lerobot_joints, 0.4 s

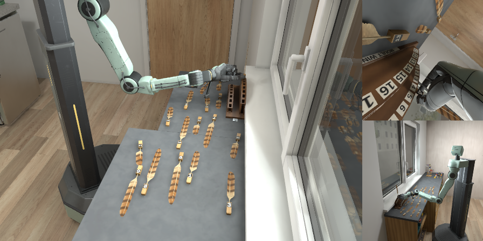R joints 41 16 91 68 -45 -157, 699 -362 892, 80 -60 1, 60 79 -10, 3, tips 18 40 148, 21 71 151, 8 54 76, -14 51 67. Torso joints 526. Base. Camera -317 -1499 1643, 41 71 -57, 87 -49 1
{"j1.pos": 41.4, "j2.pos": 15.8, "j3.pos": 91.0, "j4.pos": 67.7, "j5.pos": -45.3, "j6.pos": -157.3, "grip.pos": 2, "thumb_x.pos": 18.2, "thumb_y.pos": 40.4, "thumb_z.pos": 148.0, "index_x.pos": 21.2, "index_y.pos": 70.9, "index_z.pos": 150.7, "middle_x.pos": 8.3, "middle_y.pos": 53.7, "middle_z.pos": 75.8, "ring_x.pos": -14.2, "ring_y.pos": 51.3, "ring_z.pos": 67.1, "t1.pos": 526.0, "forward.pos": 0.0, "left.pos": 0.0, "turn_left.pos": 0.0}

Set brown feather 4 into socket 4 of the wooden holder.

{"j1.pos": 41.3, "j2.pos": 13.9, "j3.pos": 94.1, "j4.pos": 66.3, "j5.pos": -45.7, "j6.pos": -155.5, "grip.pos": 5, "thumb_x.pos": 18.3, "thumb_y.pos": 39.2, "thumb_z.pos": 147.9, "index_x.pos": 21.1, "index_y.pos": 72.9, "index_z.pos": 151.0, "middle_x.pos": 8.2, "middle_y.pos": 53.8, "middle_z.pos": 75.8, "ring_x.pos": -14.2, "ring_y.pos": 51.4, "ring_z.pos": 67.0, "t1.pos": 526.0, "forward.pos": 0.1, "left.pos": 0.0, "turn_left.pos": 0.0}
